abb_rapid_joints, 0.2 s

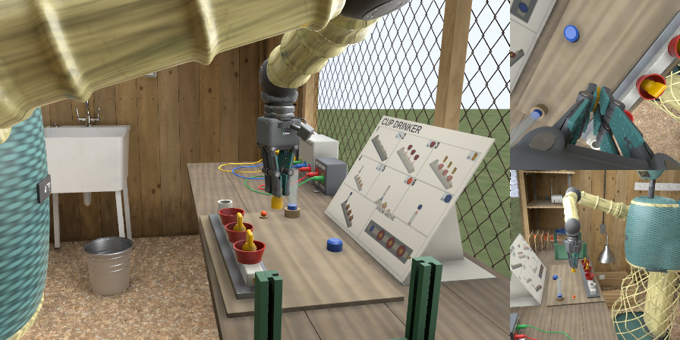R joints 109 2 75 97 108 74 -19, 598 259 134, 0 0 -100, -95 -32 0, 7. Torso joints 658. Base. Camera 368 -652 374, 19 96 -21, 98 -19 1
MoveAbsJ [108.8,2.3,75.0,97.5,107.6,74.2,-18.5], vmax, fine, tool0;
g_MoveTo 7.0;
Set_torso [658.4];
Set_base [0.0,0.0,0.0];

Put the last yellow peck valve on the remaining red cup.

MoveAbsJ [107.4,2.1,77.1,98.4,106.0,75.9,-38.4], vmax, fine, tool0;
g_MoveTo 0.2;
Set_base [0.1,0.0,0.0];
